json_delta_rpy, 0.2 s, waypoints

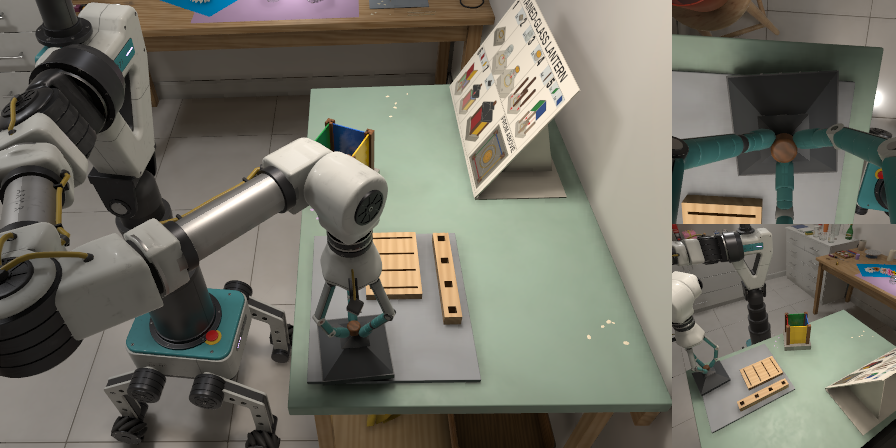R 512 -336 939, 0 0 -100, -94 34 0, 17, tips 0 -15 199, 12 8 197, -13 8 197. Base. Camera 580 -836 1705, -12 68 -72, 99 12 -4

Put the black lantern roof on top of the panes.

{"arm": {"position": {"x": -2.7, "y": 16.1, "z": 44.4}, "rotation": {"roll": -0.4, "pitch": 0.2, "yaw": -1.2}, "grip": 0.01, "thumb": {"thumb_x": 0.0, "thumb_y": 9.1, "thumb_z": -3.1}, "index": {"index_x": -9.4, "index_y": -6.0, "index_z": -3.6}, "middle": {"middle_x": 9.5, "middle_y": -5.9, "middle_z": -3.6}}, "base": {"forward": -0.1, "left": 0.0, "turn_left": 0.0}}
